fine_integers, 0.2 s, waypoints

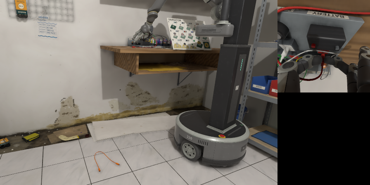R 685 226 929, 57 -16 -80, 24 97 -1, 3, tips 0 -16 160, 30 107 171, 0 10 162, -30 94 176. Base. Camera -717 1423 928, 74 -61 -28, -63 -78 3
68491,22587,92901,3036,24896,-1185,320,0,-1623,15975,3034,10739,17073,0,1027,16157,-3034,9435,17645,0,0,0

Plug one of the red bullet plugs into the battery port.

68494,22613,92384,3038,25000,-1150,0,0,-403,15194,3034,10702,17110,0,-780,15007,-3034,9424,17654,-1,0,0
